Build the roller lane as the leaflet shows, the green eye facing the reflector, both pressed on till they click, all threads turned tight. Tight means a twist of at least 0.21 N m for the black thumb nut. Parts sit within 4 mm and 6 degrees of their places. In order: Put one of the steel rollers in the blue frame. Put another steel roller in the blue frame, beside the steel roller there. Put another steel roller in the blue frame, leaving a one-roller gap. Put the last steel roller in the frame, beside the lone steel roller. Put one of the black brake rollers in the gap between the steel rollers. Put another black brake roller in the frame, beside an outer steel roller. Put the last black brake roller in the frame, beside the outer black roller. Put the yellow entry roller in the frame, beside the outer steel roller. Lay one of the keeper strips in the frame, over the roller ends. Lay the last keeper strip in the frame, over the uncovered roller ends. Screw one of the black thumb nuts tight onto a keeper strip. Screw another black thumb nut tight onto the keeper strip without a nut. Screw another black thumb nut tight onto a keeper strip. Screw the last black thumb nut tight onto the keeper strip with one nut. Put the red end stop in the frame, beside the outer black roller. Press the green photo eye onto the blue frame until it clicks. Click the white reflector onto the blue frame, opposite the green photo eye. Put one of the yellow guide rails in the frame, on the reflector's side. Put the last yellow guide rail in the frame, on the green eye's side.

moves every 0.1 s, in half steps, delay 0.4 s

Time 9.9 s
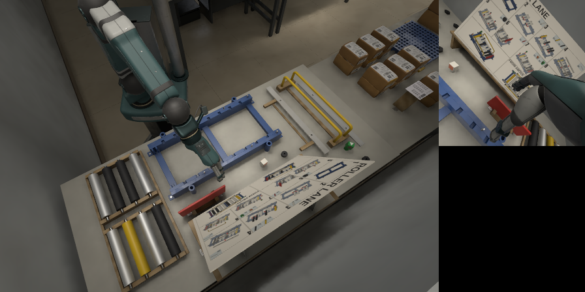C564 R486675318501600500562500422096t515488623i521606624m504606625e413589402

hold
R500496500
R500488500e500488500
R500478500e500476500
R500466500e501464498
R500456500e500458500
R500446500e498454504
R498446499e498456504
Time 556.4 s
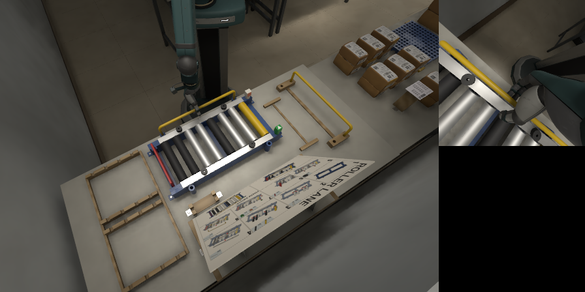C564 R468697389530580447461560569035t515522625i521572625m505572625e471567451

hold
hold
R495488510
R489476521500502500500
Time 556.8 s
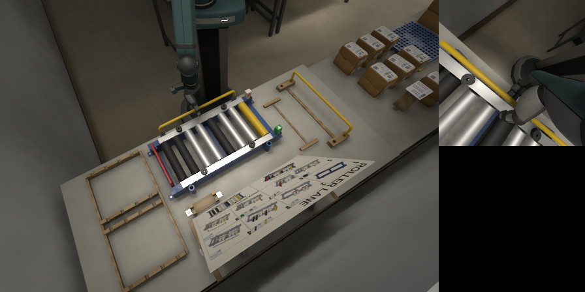C564 R468697389530580447461560569035t515522625i521572625m505572625e471567451

R486466523500504500500
R489460521
R502450509500490500500
R520442495500478500500
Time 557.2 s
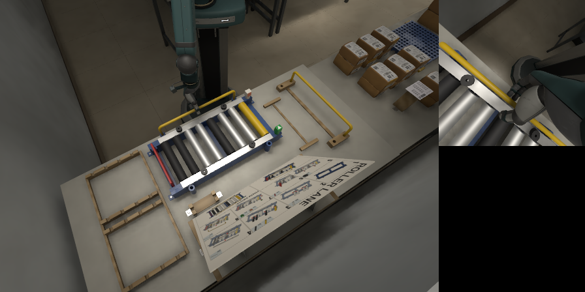C564 R467695391529580447461560569035t515522625i521572625m505572625e470565453

R545448475500462500500
R560460459500452500500
R561472454501452501500
R552478463500460500500
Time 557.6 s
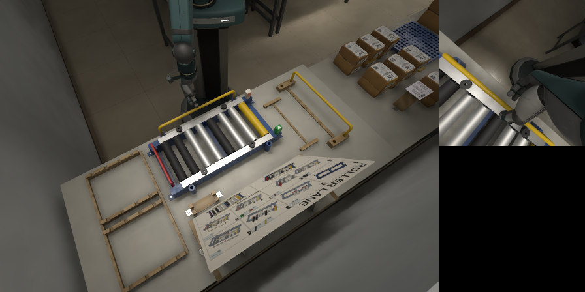C564 R468685393533580449457561567035t515522625i521572625m505572625e471558460

R531488480500476500500
hold
R500500500
hold
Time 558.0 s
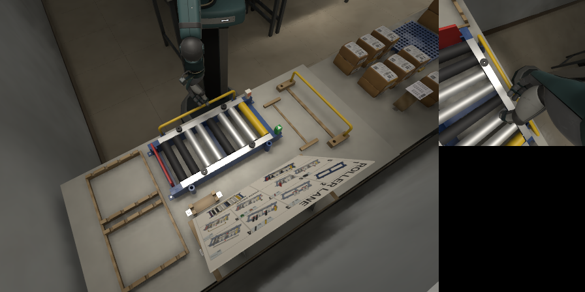C564 R480678386547580462438560550035t515522625i521572625m505572625e475559459

hold
B502500506
B505500517
B509500531
R504500499 B512500544
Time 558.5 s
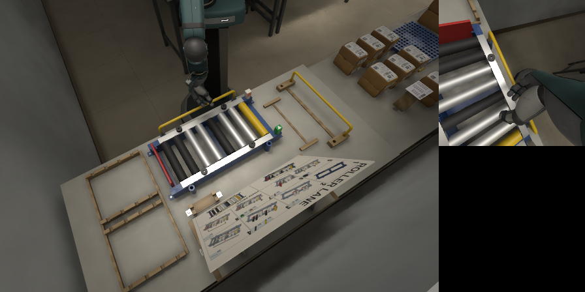C564 R482678385548580464436560547035t515522625i521572625m505572625e476559459

B515501555
R503500500 B518501564
B520501570
B522501575
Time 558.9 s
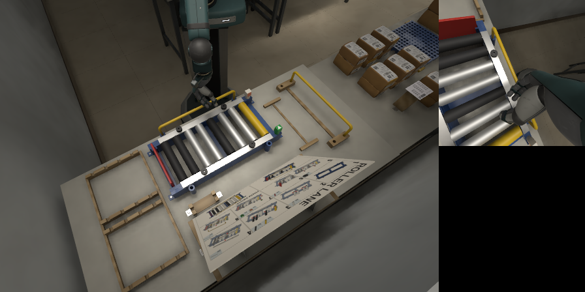C564 R490677383550580467433560544035t515522625i521572625m505572625e481559456

B523502580
R501500502 B524502582
B523502580
B522502575
